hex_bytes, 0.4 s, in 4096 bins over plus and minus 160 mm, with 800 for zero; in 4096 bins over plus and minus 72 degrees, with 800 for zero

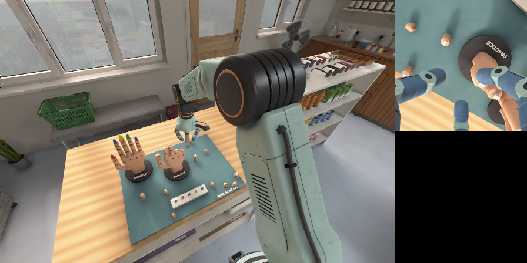R -46 526 501, -1 100 0, -84 -1 -55, 41, tips 0 -28 146, 25 14 146, -25 15 146. Base. Camera 712, 0 68 73, 100 0 0

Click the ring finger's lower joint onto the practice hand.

81D655B9A7F97FE78CB45800800800800800800800800800800800800
